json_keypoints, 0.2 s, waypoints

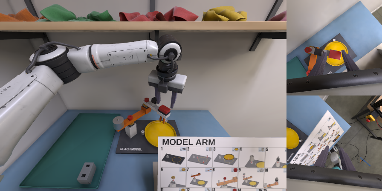R 334 -298 323, 0 0 -100, -65 -76 1, 40. L 540 47 253, 33 -5 -94, -18 -98 -1, 56. Base. Camera 154 29 530, 80 27 -54, 32 -95 0
{"right": {"points": [334.6, -297.9, 443.4, 353.6, -275.4, 323.2, 314.7, -321.4, 323.6]}, "left": {"points": [500.0, 52.0, 366.2, 532.9, 9.2, 252.5, 546.4, 83.9, 253.6]}, "base": [0.0, 0.0, 0.000]}

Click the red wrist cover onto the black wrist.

{"right": {"points": [334.8, -298.3, 443.2, 353.8, -275.7, 323.1, 314.8, -321.8, 323.4]}, "left": {"points": [500.3, 38.1, 368.8, 545.7, 7.9, 255.4, 535.4, 83.2, 256.7]}}
